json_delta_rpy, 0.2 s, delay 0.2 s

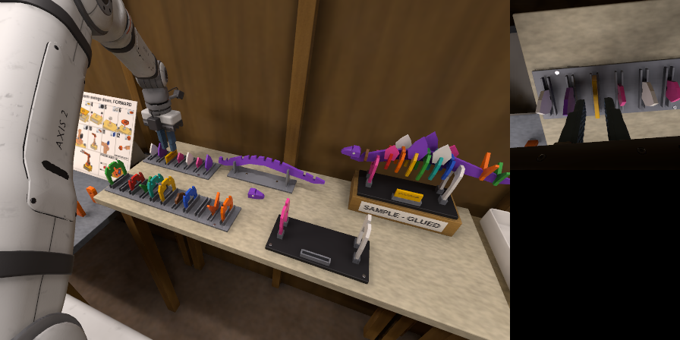R 628 328 55, -1 0 -100, 0 -100 0, 22. Base. Camera 109 -178 471, 74 29 -61, 37 -93 1

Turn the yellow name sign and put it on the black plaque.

{}
